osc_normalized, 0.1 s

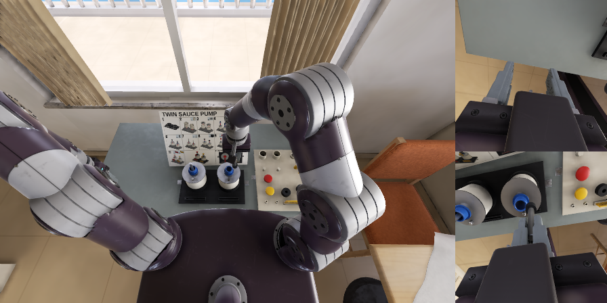R 365 -29 255, -1 -1 -100, 0 -100 1, 11. L 274 467 214, -1 -1 -100, 2 -100 1, 54. Base. Head 0 58. Camera 11 2 865, 53 0 -85, 0 -100 0

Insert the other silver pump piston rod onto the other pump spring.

[-0.007, 0.051, -0.031, 0.000, 0.000, 0.000, 1.00, 0.000, 0.000, 0.000, 0.000, 0.000, 0.000, -0.14, 0.000, 0.000, 0.000, 0.000, 0.000]
